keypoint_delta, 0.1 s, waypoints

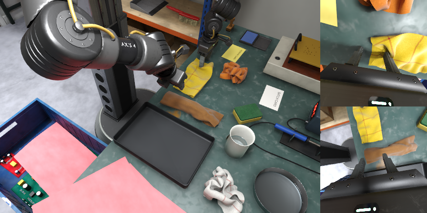R 53 598 570, 26 88 39, 82 0 -57, 51. L 216 725 838, -1 100 0, -57 0 -82, 60. Base. Camera 741, 0 79 61, 100 0 0

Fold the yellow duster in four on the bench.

R500499501 L502500507500500498500500498 B500500500
